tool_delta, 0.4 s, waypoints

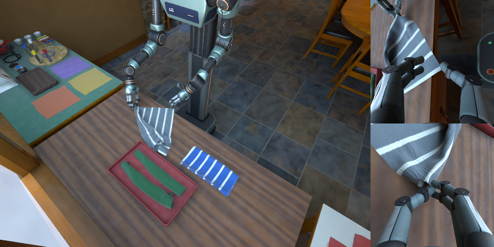R -345 910 864, 11 81 -58, -55 -44 -71, 0, tips 0 -3 143, 12 6 146, -12 3 146. L -83 901 881, -68 73 -9, 51 56 65, 31, tips 0 25 145, 12 -24 146, -12 -24 146. Base. Camera 1724, 0 78 62, 100 0 0

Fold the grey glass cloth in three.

R500500500t500515491i500484492m500488493 L491517514520499510508t500504501i500496501m500496501 B500500500
